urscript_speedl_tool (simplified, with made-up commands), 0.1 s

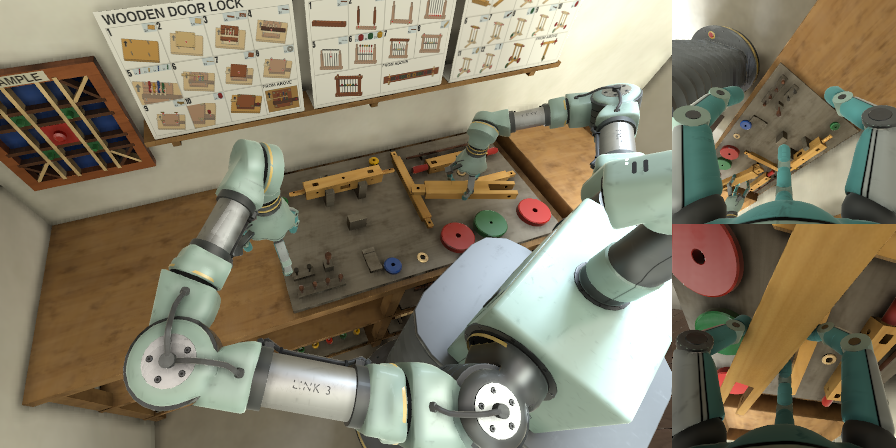R 436 854 740, 5 100 -3, 4 3 100, 60, tips 0 -48 147, 26 18 145, -29 18 145. L -116 615 357, 0 100 -1, -100 0 4, 100, tips 0 58 147, 50 -29 147, -50 -29 147. Base. Camera 1780, 1 83 56, 100 -2 0

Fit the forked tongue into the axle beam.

right: speedl(in_tool([0.168, -0.141, -0.045, -0.06, -0.04, 0.70]), a=5)
right: rq_move(174)
right: set_thumb([0.000, 0.000, 0.000])
right: set_index([0.000, 0.000, 0.000])
right: set_middle([0.000, 0.000, 0.000])
left: speedl(in_tool([0.000, 0.000, 0.000, 0.00, 0.00, 0.00]), a=5)
left: rq_move(75)
left: set_thumb([0.000, 0.000, 0.000])
left: set_index([0.000, 0.000, 0.000])
left: set_middle([0.000, 0.000, 0.000])
set_base([0.000, 0.000, 0.00])
